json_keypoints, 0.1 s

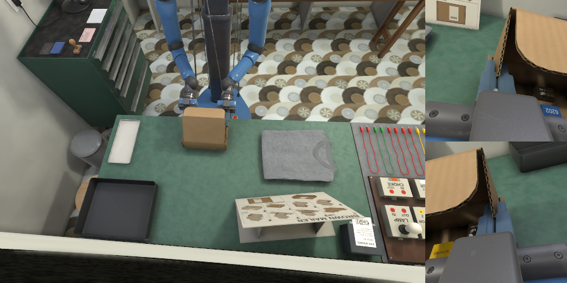R 536 -103 115, 98 -2 -19, -2 -100 -2, 6. L 535 103 116, 98 2 -19, 3 -100 2, 6. Base. Camera 1107 158 1088, -43 -10 -90, -11 99 -6
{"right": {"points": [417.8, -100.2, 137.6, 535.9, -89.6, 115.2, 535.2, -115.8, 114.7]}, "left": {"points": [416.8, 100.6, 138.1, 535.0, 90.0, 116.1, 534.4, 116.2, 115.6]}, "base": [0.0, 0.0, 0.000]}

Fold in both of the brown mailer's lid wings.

{"right": {"points": [417.9, -100.1, 137.7, 536.3, -79.6, 115.2, 535.1, -125.8, 114.3]}, "left": {"points": [417.4, 100.1, 137.9, 535.5, 92.8, 115.5, 535.0, 112.8, 115.0]}, "base": [-0.1, 0.0, 0.000]}
